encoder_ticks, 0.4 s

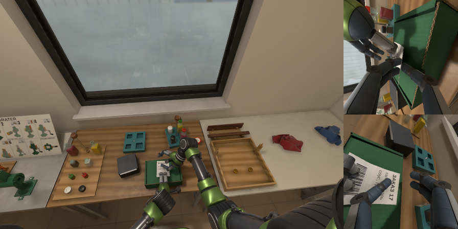R joints -11 8 81 31 -100 -19, 518 11 117, 32 70 -64, 83 12 55, 39, tips 0 -29 146, 12 28 146, -12 27 146. L joints -50 -15 101 -18 -72 53, 426 8 109, 88 -1 -47, -47 0 -88, 0, tips 0 7 146, 12 -5 147, -12 -7 146. Torso joints 816. Base. Camera 112 -8 971, 67 -7 -74, -10 -99 0
1920,2139,2972,2401,906,1831,39,0,-29,146,12,28,146,-12,27,146,1482,1875,3202,1849,1228,2648,0,0,7,146,12,-5,147,-12,-7,146,816,0,0,2048

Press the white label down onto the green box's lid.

1914,2144,2947,2400,925,1827,39,0,-29,146,12,28,146,-12,27,146,1483,1877,3201,1851,1227,2645,0,0,3,143,12,1,144,-12,-4,145,816,0,0,2048
